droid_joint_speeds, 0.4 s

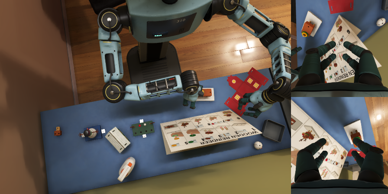R joints 69 13 -78 107 61 -87 -56, 405 84 887, 20 25 -95, -81 59 -1, 63, tips 19 -40 131, 19 40 131, -19 41 131, -19 -41 131. L joints 55 55 -34 101 -100 103 65, 504 281 970, 15 -22 -96, 86 51 2, 17, tips 18 17 131, 19 -16 131, -19 -17 131, -19 16 131. Torso joints 641. Base. Camera 529 -186 1869, -18 4 -98, 19 98 0

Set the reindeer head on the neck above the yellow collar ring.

[-0.05, 0.74, 0.26, 0.47, 0.23, -0.09, 0.00, 0.58, 0.000, 0.010, -0.001, 0.000, -0.012, -0.001, 0.000, -0.011, -0.001, 0.000, 0.012, -0.001, 0.03, -0.03, -0.02, -0.06, -0.01, 0.00, -0.04, 0.85, 0.000, 0.000, 0.000, 0.000, 0.000, 0.000, 0.000, 0.000, 0.000, 0.000, 0.000, 0.000, 0.000, 0.000, 0.000, 0.000]
